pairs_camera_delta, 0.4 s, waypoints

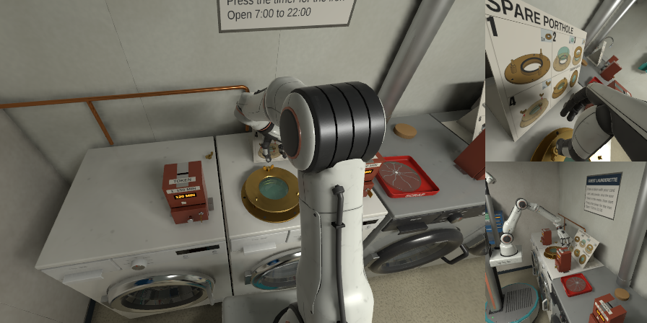R 135 -29 907, -1 69 73, 92 -28 28, 49, tips 14 29 176, 33 99 178, 9 100 178, -14 57 93, -31 56 84. Base. Head -6 46. Camera 1587, 0 -70 -72

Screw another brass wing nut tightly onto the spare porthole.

position x=-27 y=-56 z=-66 rotation rx=+5.2 ry=-15.9 rz=-17.8 grip=-4 thumb thumb_x=+7 thumb_y=+4 thumb_z=+1 index index_x=+0 index_y=+0 index_z=+0 middle middle_x=+0 middle_y=+0 middle_z=+0 ring ring_x=+0 ring_y=+1 ring_z=+0 little little_x=+1 little_y=+0 little_z=+0 | base forward=+0 left=+0 turn_left=+0.0
